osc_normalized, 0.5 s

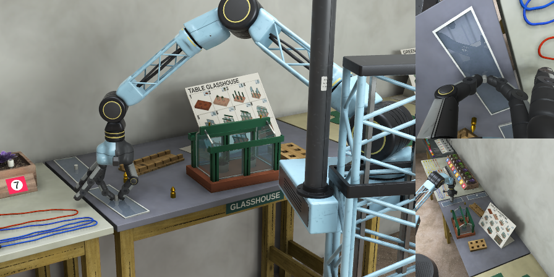R 431 680 27, 0 3 -100, 4 100 3, 7, tips 0 -17 175, 30 115 165, 0 14 178, -30 119 162. Base. Camera -1418 648 792, 94 -13 -31, -14 -99 -1

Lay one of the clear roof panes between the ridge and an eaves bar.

[-0.143, -0.316, 0.176, 0.024, -0.097, 0.230, 1.00, 0.000, 0.006, 0.002, 0.000, -0.031, 0.030, 0.000, 0.000, 0.000, 0.000, -0.083, 0.056, 0.000, 0.000, 0.000]
